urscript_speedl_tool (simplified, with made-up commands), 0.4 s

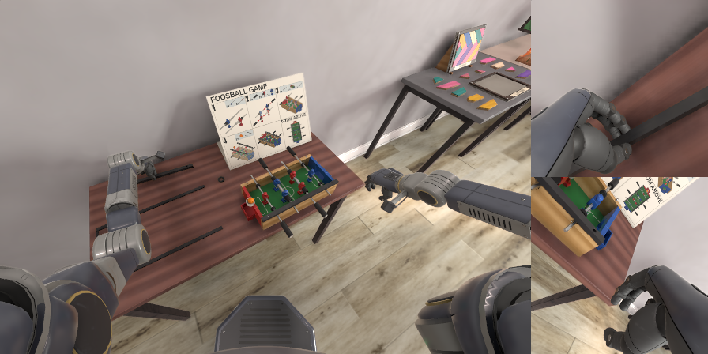R 391 591 379, 25 96 11, -44 1 90, 31, tips 15 24 124, 24 70 126, 7 70 125, -10 40 66, -22 39 59. L -485 681 522, 0 100 0, 46 0 -89, 9, tips 14 -35 124, 23 -59 125, 6 -60 125, -10 -40 62, -20 -38 55. Base. Head 0 53. Camera 700, 0 80 60, 100 0 0

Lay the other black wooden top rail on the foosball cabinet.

right: speedl(in_tool([0.000, 0.000, 0.000, 0.00, 0.00, 0.00]), a=5)
right: rq_move(173)
right: set_thumb([0.000, 0.000, 0.000])
right: set_index([0.000, 0.000, 0.000])
right: set_middle([0.000, 0.000, 0.000])
right: set_ring([0.000, 0.000, 0.000])
right: set_little([0.000, 0.000, 0.000])
left: speedl(in_tool([0.001, 0.001, -0.063, 0.00, 0.00, 0.00]), a=5)
left: rq_move(255)
left: set_thumb([0.000, 0.000, 0.000])
left: set_index([0.000, 0.000, 0.000])
left: set_middle([0.000, 0.000, 0.000])
left: set_ring([0.000, 0.000, 0.000])
left: set_little([0.000, 0.000, 0.000])
set_base([0.000, 0.000, 0.000])
set_head([0.00, 0.00])
